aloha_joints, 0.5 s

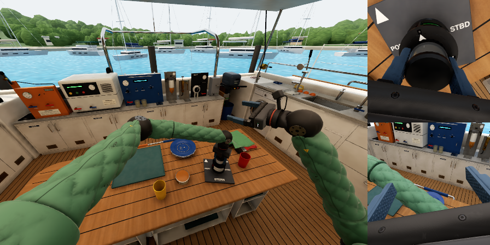R joints 22 43 1 142 -119 61 -4, 630 -239 568, 76 63 -16, 65 -72 25, 110. L joints 81 0 -106 77 85 -72 -137, 738 -256 119, -1 0 -100, -58 -81 1, 56. Torso joints 790. Camera 154 -6 810, 84 0 -54, 0 -100 0
[1.420, 0.001, -1.852, 1.344, 1.483, -1.261, -2.386, 0.51, 0.375, 0.747, 0.026, 2.481, -2.080, 1.069, -0.065, 1.00, 0.790]

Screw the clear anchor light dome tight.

[1.423, -0.003, -1.859, 1.340, 1.489, -1.258, -2.720, 0.47, 0.371, 0.746, 0.026, 2.481, -2.081, 1.067, -0.067, 1.00, 0.791]
